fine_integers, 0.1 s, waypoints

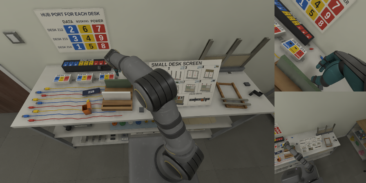R 552 243 169, -2 0 -100, 100 -6 -2, 22, tips 13 22 105, 17 57 106, 4 56 105. Base. Camera 13 155 694, 59 -4 -81, -6 -100 0
55221,24269,16941,-22743,-21464,279,2231,1272,2157,10496,1728,5661,10594,359,5635,10540,0,0,0

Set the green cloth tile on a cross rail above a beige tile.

54788,25649,13563,-22806,-21602,-18,2320,1264,2167,10496,1724,5658,10595,357,5630,10543,-3,75,0
